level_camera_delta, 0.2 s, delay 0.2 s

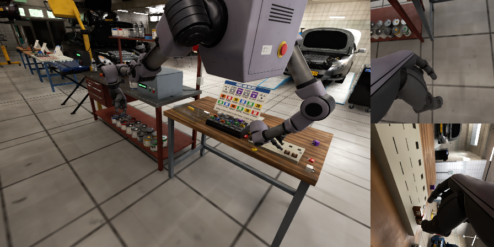R 591 559 851, 68 65 -35, 55 -14 82, 24, tips 15 19 124, 23 73 126, 5 43 74, -11 40 67, -27 38 59. L -365 413 933, 1 81 -58, -20 -57 -80, 24, tips 15 -20 124, 23 -73 125, 5 -44 74, -11 -40 66, -27 -38 59. Base. Camera 631, 2 46 89, 100 -4 0

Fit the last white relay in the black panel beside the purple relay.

R500500500500500500499t500500500i500500500m500500500r500500500l500500500 L500500500500500500501t500500500i500500500m500500501r500500500l500500499 B451477398
